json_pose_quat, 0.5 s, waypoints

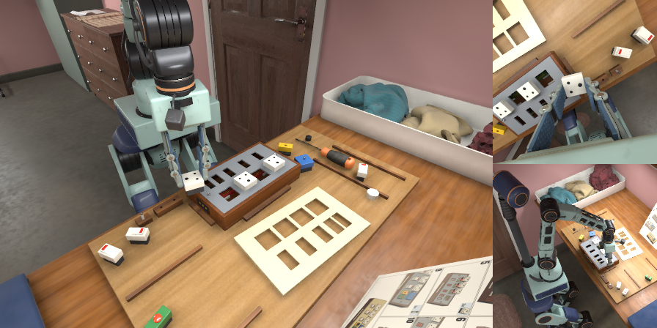R 379 -71 920, 0 0 -100, -20 -98 1, 38. Base. Camera 802 -225 1278, -65 45 -61, 58 82 -1
{"arm": {"position": [0.379, -0.071, 0.920], "rotation": [0.002, 0.995, -0.099, -0.001], "gripper": 0.038}, "base": [0.000, 0.000, 0.000]}

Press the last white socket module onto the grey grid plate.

{"arm": {"position": [0.387, -0.003, 0.921], "rotation": [0.000, 0.959, 0.285, -0.001], "gripper": 0.029}}
